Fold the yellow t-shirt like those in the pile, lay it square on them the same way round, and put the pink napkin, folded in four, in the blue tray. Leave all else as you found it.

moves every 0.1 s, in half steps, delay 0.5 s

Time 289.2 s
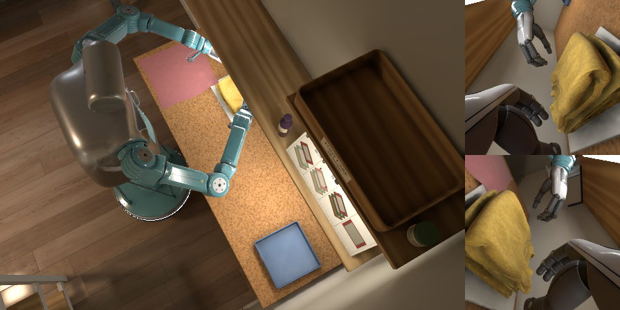C573 R527893437550581530486473595040t515520625i521574626m504574626e483860333 L498893487552581527426527561040t515480624i521426625m504426625e389852513

R475490484500502500500 L476490489500502500500e482510498
R488494491 L487496493
hold
R500500500 L500500500
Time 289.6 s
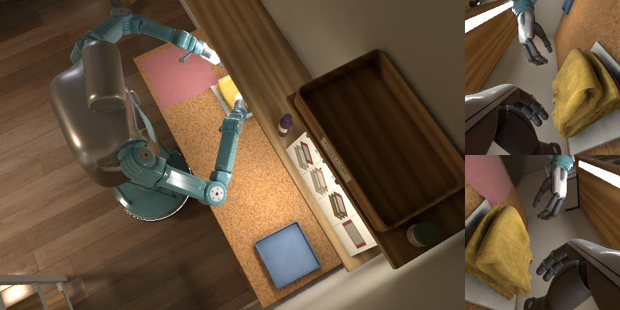C573 R518888431551581530488473595040t515519625i521574626m504574626e480861325 L490888483553581526427527563040t515480624i521426625m504426625e381855514

hold
hold
B498506500
B494517500
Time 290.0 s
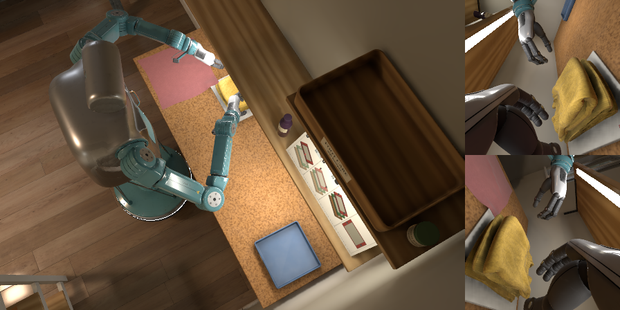C573 R513886428551581529489473596040t515519625i521574626m504574626e478861321 L485886481553581526428527564040t515480624i521426625m504426625e377857513

B490530500
B486541500
B483549499
B481555499
B480559499
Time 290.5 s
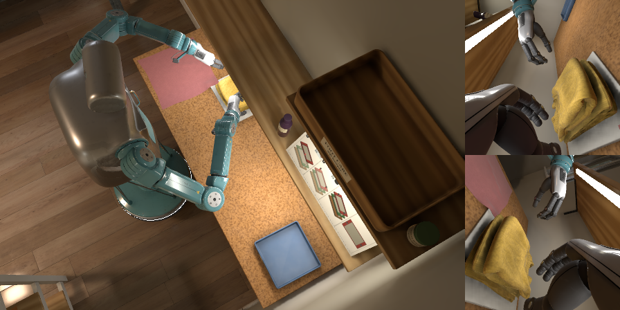C573 R512886428551581529489473596040t515519625i521574626m504574626e478861321 L484886481553581526428527564040t515480624i521426625m504426625e376857514

B479560500
B480558500
B482554500
B484547499
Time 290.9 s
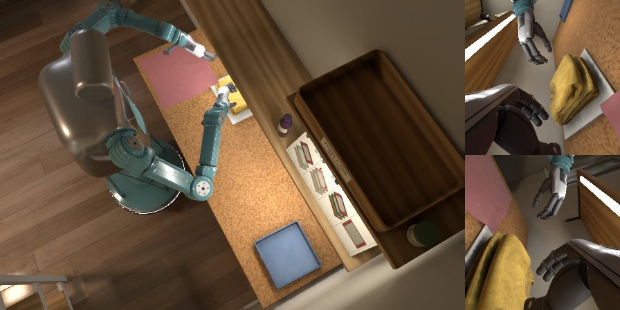C573 R500886440551581529489473596040t515519625i521574626m504574626e465861333 L472886493553581526428527564040t515480624i521426625m504426625e364857526

B487537499
B491526500
B495515500
hold
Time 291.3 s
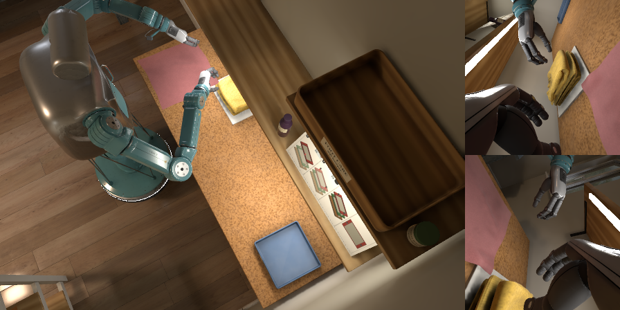C573 R479886459551581529489473596040t515519625i521574626m504574626e445861352 L452886512553581525428527564040t515480624i521426625m504426625e344857545

hold
hold
hold
hold
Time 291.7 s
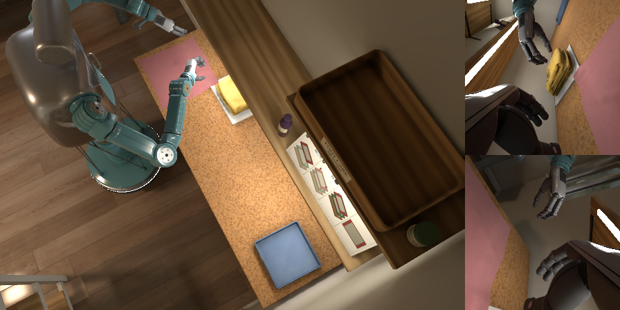C573 R466886471551581529489473596040t515519625i521574626m504574626e432861364 L438886524553581525428527564040t515480624i521426625m504426625e331857557

hold
hold
hold
L500500498
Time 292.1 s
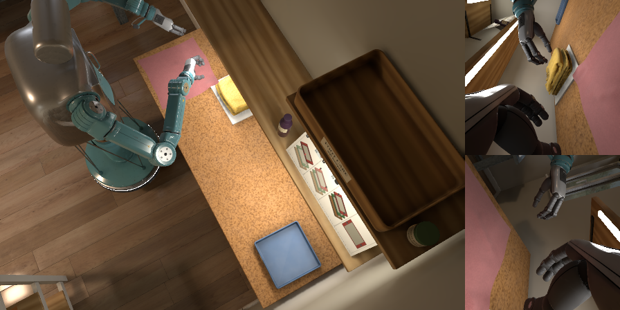C573 R466886471551581529489473596040t515519625i521574626m504574626e431861365 L438886524553581525428527564040t515480624i521426625m504426625e330857558

L500498490498504500500
L499496477495510497500
L497494467491516494500e497508495
L497490456490520492500e495514493
L499482449487522487500e498514491
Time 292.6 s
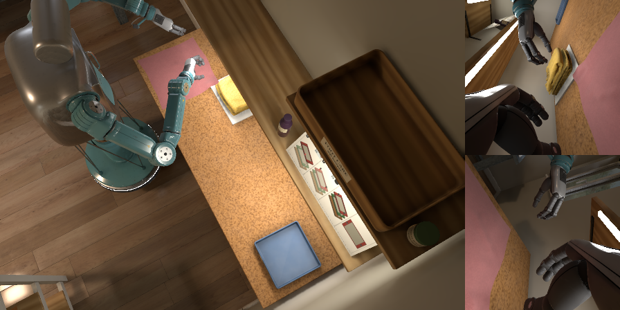C573 R466886471551581529489473596040t515519625i521574626m504574626e431861365 L438886525553581525428527564040t515480624i521426625m504426625e330857558

L498472442484524482500e496514491
L497464440480524477500e496514491
L498454442475522472500e494516489
L501444449474516468500e495518487
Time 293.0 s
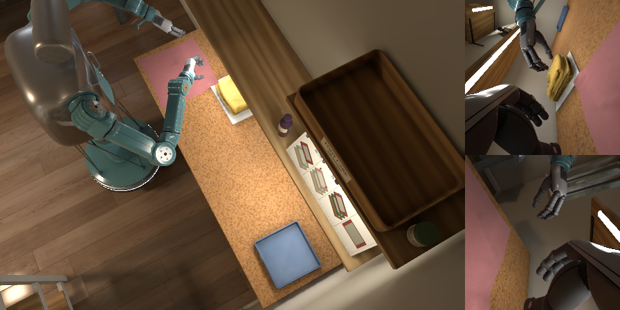C573 R466886471551581529489473596040t515519625i521574626m504574626e431861365 L438885520556581519433531567040t515480624i521426625m504426625e330858558

L502438462473510465500e495520487
L505432477471502465500e493522486
L511432496469490464500e491522484
L513438515470480469500e490522481
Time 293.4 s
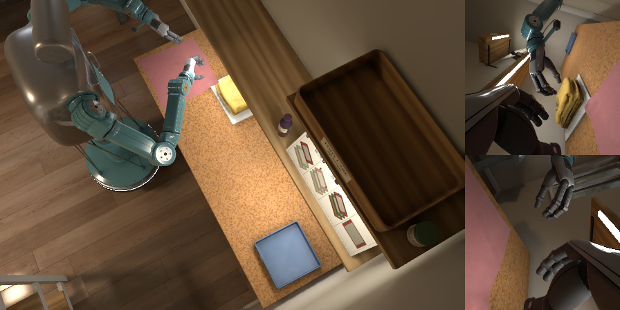C573 R466886471551581529489473596040t515519625i521574626m504574626e431861365 L438880508567574500450546573040t515480624i521426625m504426625e330861556

L515450536471472475500e490524481
L515466552473464482500e488526479
L516490565477456493500e488526479
L513512571481454504500e486524479
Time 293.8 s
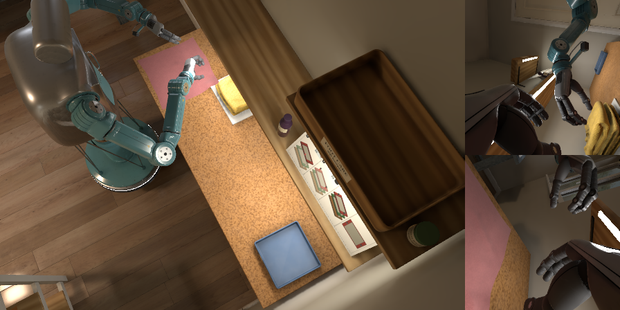C573 R466886471551581529489473596040t515519625i521574626m504574626e431861365 L439866499582553481469570565040t515480624i521426625m504426625e328865553

L507536571484456515500e486522479
L499556567489458524500e486520479
L494572556491462533500e486520480
L487582542493470539500e488518481
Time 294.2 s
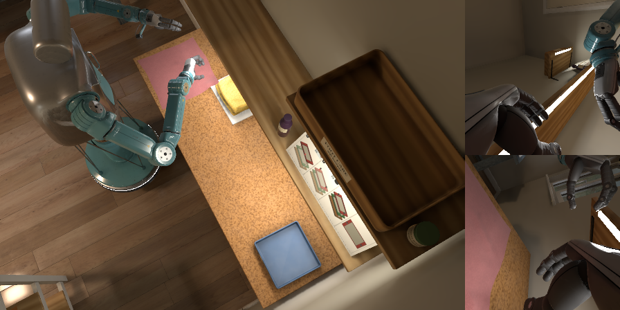C573 R466886471551581529489473596040t515519625i521574626m504574626e431861365 L442854506594533490474587543040t515481624i521426625m504426625e326870549

L479588530496478544500e487516483
L474588517496486544500e487514483
L470582506497494542500e489512485
L468574497498500538500e490510488
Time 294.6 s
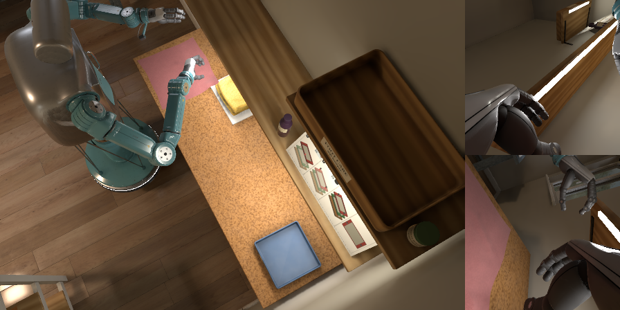C573 R466886471551581529489473596040t515519625i521574626m504574626e431861365 L444861522590542515456587521040t515481624i521426625m504426625e323874545

L469562491498502534500e492508488
L474550488499504531500e494506489
L478538487499504522500e497504493
L483528492498504516500e497504497
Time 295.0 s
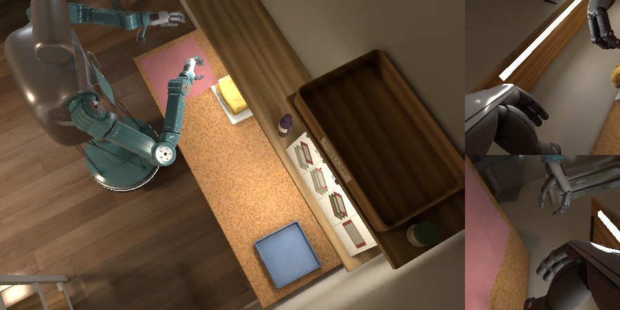C573 R466886471551581529489473596040t515519625i521574626m504574626e431861365 L439880529569567527429570508040t515481624i521426625m504426625e320878541

L491516496e498502498
L496504499499502504500e500500498
hold
L500500500
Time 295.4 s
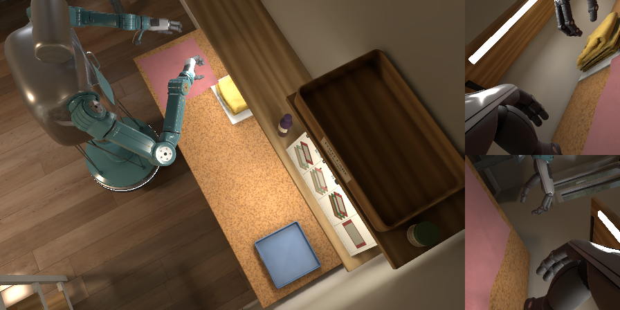C573 R466886471551581529489473596040t515519625i521574626m504574626e431861365 L432894528550583525414550508040t515481624i521426625m504426625e318880538

hold
Rt501500500m500499500 Li500499500
R502502502500504502500 L504500501500498502500i500501500
R505506503501508506500t500501500i500499500 L507502504497496503500t500499500
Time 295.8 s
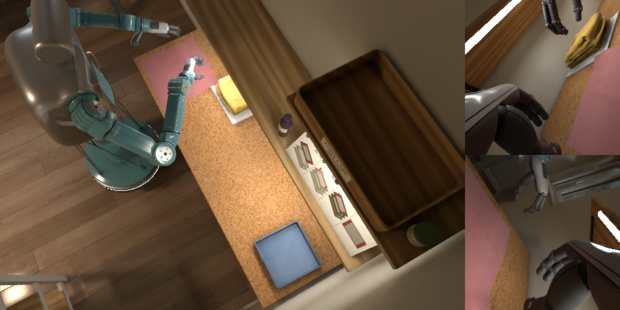C573 R466886471551581529489473596040t515519625i521574626m504574626e431861365 L429898526544587523410543509040t515481624i521426625m504426625e318880538

R507508506500512508500 L511504507495494505500t501496500m500501500
R509508506500516510500t500501500 L513506507494494507500t500499500
R508510508499518512500 L515506507492494507500t500497500i500501500
R510512508499520514500m500499500 L516506510492492508500t500501500i500499500
R512514509500522516500 L518506510492490508500i500501500
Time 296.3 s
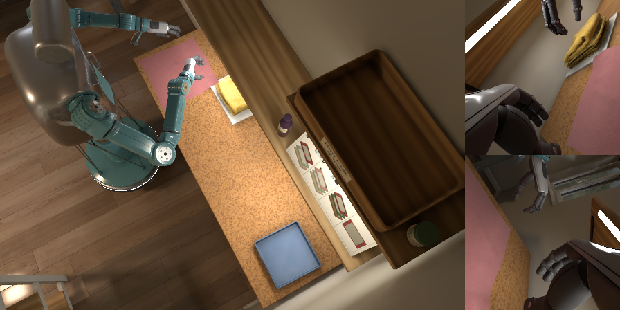C573 R466886472551581528490473596039t515520625i521574626m504574626e431861365 L430898526544587523410543509040t515481624i521425625m504426625e318880538

R512514511500524516500t500501500i500499500 L520508511492490510500t500501500m500501500
R514516511500526516500 L522510513492490510500
R514516511500526518500 L522508511490490510500
R514518509500526518500 L522508513490490510500t500496500i500501500m500501500
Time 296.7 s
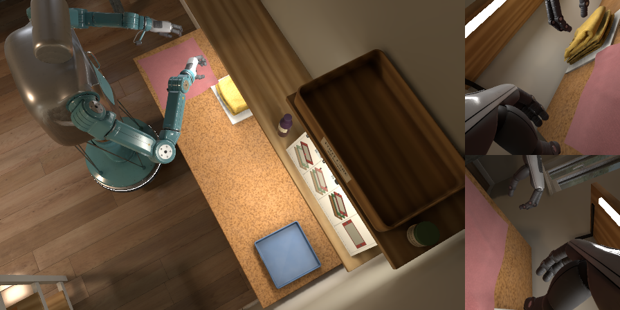C573 R467888473547585523502473596038t515520625i521573626m504573626e430864369 L432900528539590521408539503037t515478624i521427625m504427625e322881537

R514516511498526516500t500501500m500499500 L522510511491490512500t500499500
R514516511498526516500 L522510513491490512500t500497500m500501500
R516518512500526516500t500502500i500498500 L522510511492490510500t500501500
R514520509500526516500t500501500i500499500 L520510511492492508500
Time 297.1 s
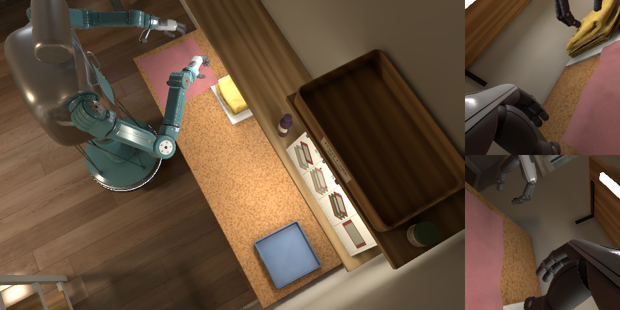C573 R470891475540590515522474594037t515521625i521572626m504573626e429868376 L436902530531593518406532494036t515479624i521428625m504428625e329881536

R512518509499524514500m500499500 L518510510492492508500t500501500
R512518509499522512500 L518510510492492508500
R513520507498518510500 L517512508494492507500
R511522505498516508500 L515514507495494505500
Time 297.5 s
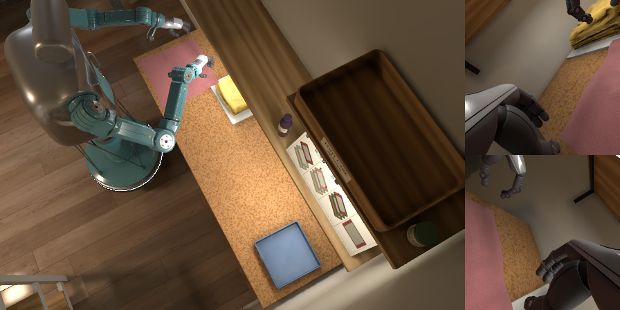C573 R472895476530595508543479588036t515522625i521572626m504572625e428870383 L440904532522597513404523485033t515477624i521428625m504428625e337880535

R512524503499516506500t500501500 L513516507495496505500t500499500i500501500
R513528499499514506500 L513518507497496505500t500496500m500501500
R515530497499514506500 L513520505497494505500t500499500
R515532495499514506500 L514522503497496503500t500497500i500501500
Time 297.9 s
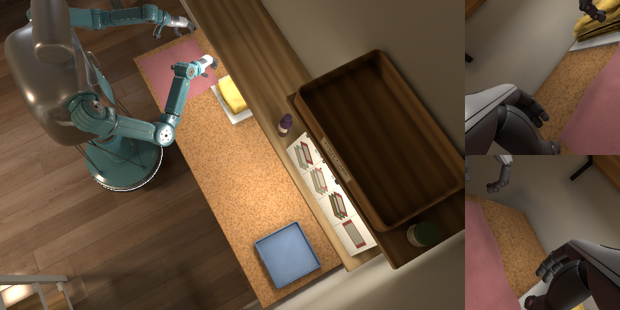C573 R475899478520598503560485579034t515522625i521571626m504571625e427871391 L444906534514599508404516478034t515478624i521428625m504429625e343878533

R515530495497512503500i500499500 L513520505497496503500t500501500
R513528495497510503500 L511520507497496503500
R513524497499510504500 L509518504497496503500
R511522496500508502500 L507516504
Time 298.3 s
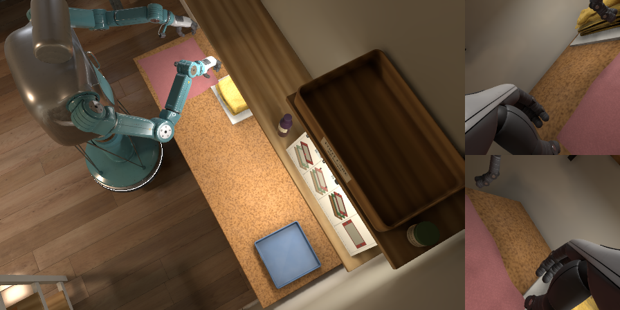C573 R477905479515599500569490572033t515523625i521571626m504571625e426872395 L447909536510599505404511474033t515477624i521429625m504429625e347877532

R509516496500506502500 L505512503500498502500
hold
R502502500500502500500
hold
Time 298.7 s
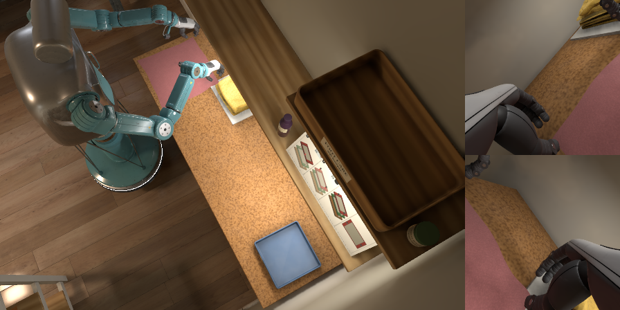C573 R480911478511599497576493565033t515523625i521570626m504571625e425872398 L449914537507600503405507471031t515476624i521430625m504430625e351876530

hold
R498504498 L500504498
R497510497 L500510498
R497514497 L499514496
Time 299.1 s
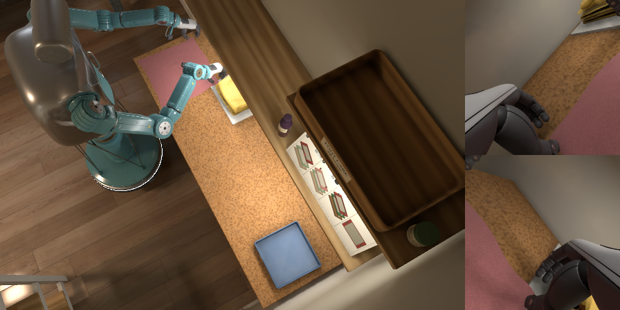C573 R482914477509600496579495562032t515523625i521570626m504571625e425873399 L450917537505600502405506469031t515476624i521430625m504430625e352876529

R497514497 L497516495
R497514497 L497516495
R497512495 L499512496
L498506498
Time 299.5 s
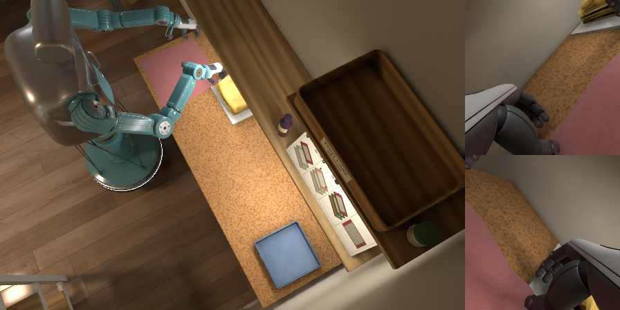C573 R482915477509599496579495561032t515523625i521570626m504571625e425873399 L450917537505600502405506469031t515476624i521430625m504430625e352876529

hold
L500506500
hold
Rt500501500i500498500m500497500 Lt501499500i500501500m500502500
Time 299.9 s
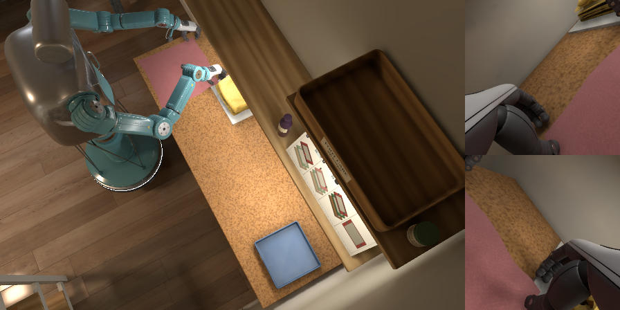C573 R481917476510599496579495561032t515523625i521570626m504571625e424874399 L450920536505600502405506469031t515476624i521430625m504430625e352877528

Rt500503499i500497499m500498499 L498506500t501498500m500501500
R498508498t501508498i500494499m500497499 Lt502492498i500504499m500502499
R498508498t501516496i500490497m500495498 L498506500t502483496i499510498m500505498
Rt502516496i500490498 L498506498t503482495i499511497m500506498
R498504498t502518494i499488496m500494498 Lt502480494i499512497m500507498
Rt501513496m500495499 L498500500i500508498m500506499
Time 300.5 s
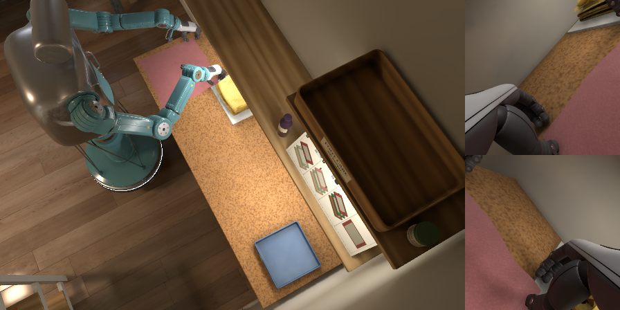C573 R481917476509599496579495561030t515525624i521570626m504570625e423874398 L450920536505600502405506469031t514476624i521430625m504430625e352877528

R498500500t501513495i499491497m500493499 L496498499t501488496i500508498m500506499
R498500500t501507498i500494499 Lt499513506i501495504m500499503
Rt499487506i501508504m500503503 L498500500t499513506i501496503m500499503
R498500498t499489506i501503503m500500503 Lt499508504m500498502
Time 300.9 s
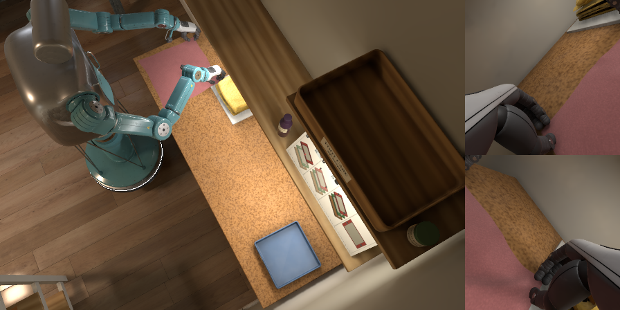C573 R481918476509599496579495561010t516537621i521560623m504565624e423874398 L449921536505600502405505469011t516463621i520439623m504435623e351877528

Rt499491504i500505502m500503502 L498502498t500492498i500505498m500504499
R497504497t500505499i500496499m500497499 Lt502482493i499511495m500507497
Rt502517493i499488495m500493497 L498502500t503477490i499515494m500509496
Rt503523490i499483493m500491496 L498500500
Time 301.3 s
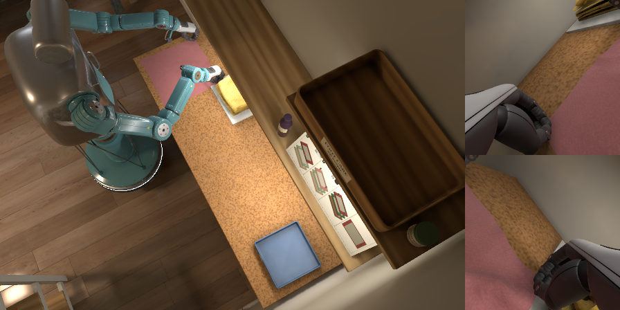C573 R480918476509599496579495561000t516547619i520556622m504558622e423874398 L449921536505600502405506469000t516454619i521443623m504441623e351877528

R498502500 L496500499
Lt500510504i500496502m500496503
R498502498m501497499 Lt500507504i500499502m500499503
Rt501494504i501500502m500500503 Lt500505504i500500502m500500503
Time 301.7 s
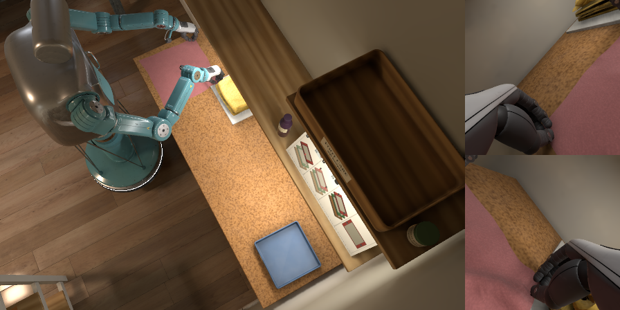C573 R480918476510599497579494561005t515540623i521559625m504560625e423875397 L449921535505600502405506469000t516456621i521445623m504442624e350878528

Li500502501m500503501
Rt500496503m500499502 L500502500t500498501i500504500m500504500
Rt500501501i500496500m500496500 Lt500497501i500505500m500505500
Rt500502501i500495500m500495500 Lt500496500i500506500m500505500
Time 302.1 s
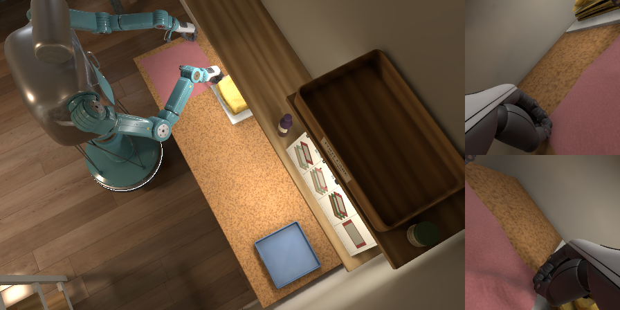C573 R479918475510599496579495561000t514548620i520555623m504554622e422875397 L448921535505600502405506469000t515453620i521444624m504446622e350878528

Ri500495500m500495500 Li500506499m500505500
R500506500t500503500i500493499m500495500 Lt500495498i499506498m500502499
Rt501505498i499494498m500497498 Lt501483494i498513495m500506497
R500502500t502518493i498485494m501491496 L500500500t503473488i497518492m501509495
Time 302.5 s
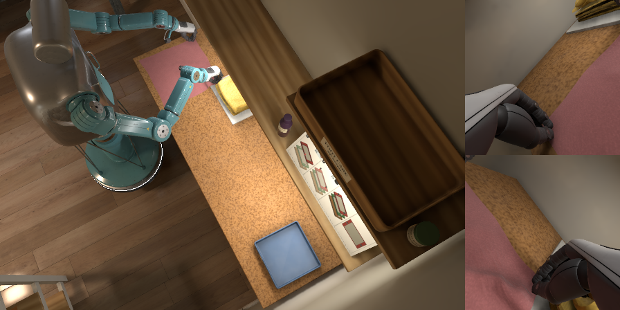C573 R479918475510599497579494561000t515544624i521555625m504554625e423875397 L448920535505600502405506469000t515457624i521445626m504447625e350878528

R500498500t504529487i497479490m501488493 L500496500t504469485i498520490m501510494
R500492500t504531486i497478490m501488494 L500490500m501509495
R500488500t504530486 L500488500t504472487i496518491
R502490500t502522490i497483492m497492495 L502490500t504479491i498514493m501505496
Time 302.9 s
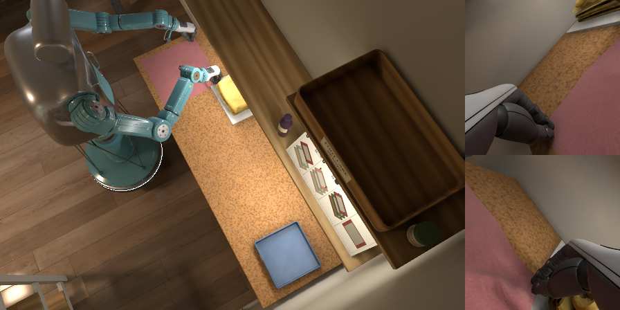C573 R479918475510599497579494561000t514544625i522553627m504551627e423875397 L448920535506600502405506469000t515457625i522448626m504450626e350878528

R504496501500500502500t500510496i498490497m497497498 L504496501498500502500t503492497i499507497m501501499
R503498503499500504500t499493500i499502499m498506500 L506498501497500503500t502509500i500494500m501493500
R505498503499500504500t500492501i498503500m500501500 L508498502499500504500t502505501i500499500m500497501
R505498505499500506500t501494500i499505501m500505500 L507498504499500504500t501510500i500492501m500492501
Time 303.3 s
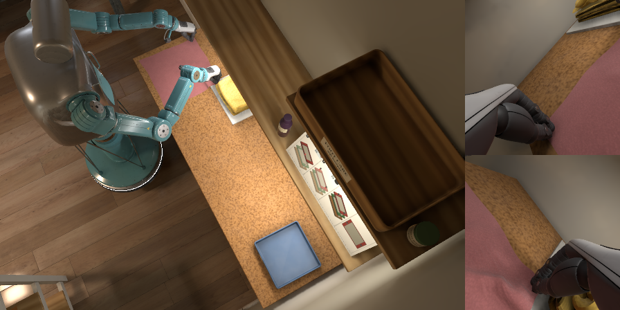C573 R479917475509599496579495561000t516546625i522552626m507549626e423875397 L448919535505600502405506469000t513453624i521450626m503452625e350878528

R505500505499500506500t501500500i500504501m500501500 L507500504499500506500t501503500i500499499m500498500
R505500505499500504500t501496500i500507500m500507500 L507500504t500507500i500495500m501493500
R505500503499500504500t501501500i500506501m500501500 L507500504499500504500t500501500i500501499m501499500
R503498503499500504500t501495500i500507500m500506500 L506500501499500504500t500507500i500494500m500494500
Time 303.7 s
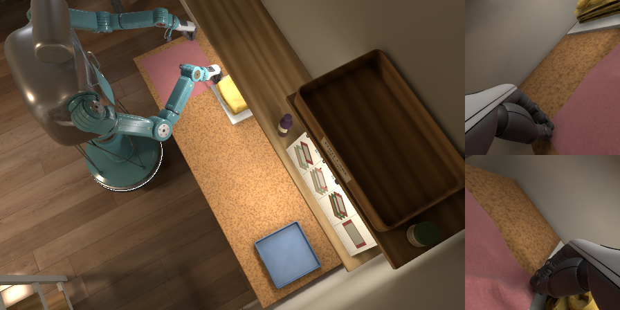C573 R479916475508600496579496561000t514545625i522551626m504549626e423874397 L449918535504600501405504469000t514455624i521447626m503450625e351877529

R503498503t501491500i500510500m500509500 L506498501t500510500i500490500m500490500
R502500500500500502500t500485499i500513499m500512499 Lt500512500i500488500m500488500
Rm500511500
R500500500t500492500
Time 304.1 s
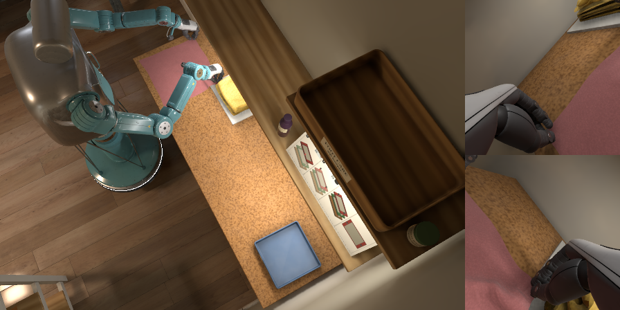C573 R480916476505600495579499561000t514540625i521552626m504553626e425873399 L450918536501600501405501469003t515462624i521444625m504444625e354875529

hold
Rt500499500 L500502500
R500502500i500501500m500501500 L500504500t500501500
R500506500t500499500m500501500 L500506500i500499500m500499500
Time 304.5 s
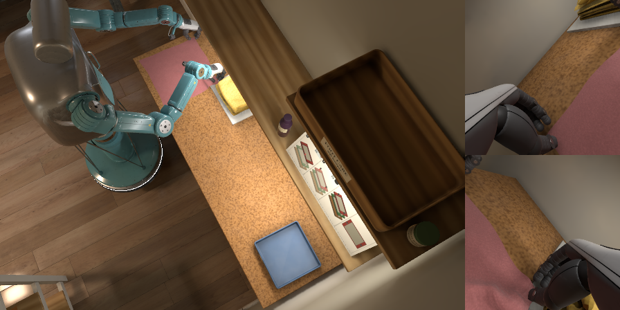C573 R481915477503600495579501561017t515531625i521563626m504563625e425872401 L451917536499600500405499469022t515472624i522434626m504434625e356874528

R500508500t500499500m500501500 L500506500
R500510500i500501500m500501500 L500508500t500501500
R498510500 L500510498
R498510500t500499500i500501500m500501500 L500510498t500501500i500499500
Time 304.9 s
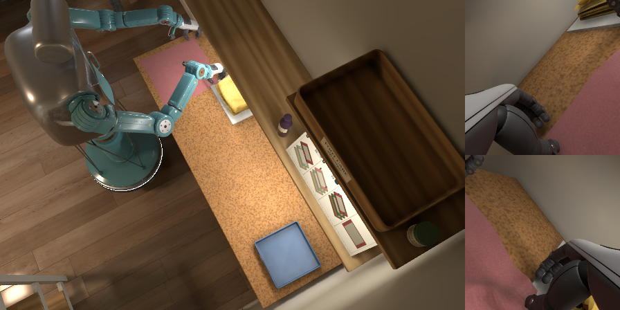C573 R481915477502600495579502561031t515523625i521569625m504569625e425871401 L451917536499600500405499469031t515476624i522430625m504430626e356874528

R500508500 L500508500
R500506500 L500506500
L500506500
Lm500499500
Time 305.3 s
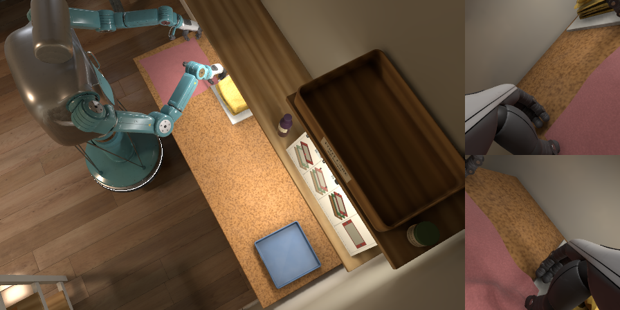C573 R481917477502600495579502561032t515523624i521570625m504570625e425872401 L451919536499600500405499469032t515477624i522429625m504429626e356874528

Rt501499500 Li499499500
Lt501501500
Rt501501500i500498500m500499500 Lt501499500i500501500m500501500
Rt501504500i500497500 L500504500500500502500t501496500i500502500
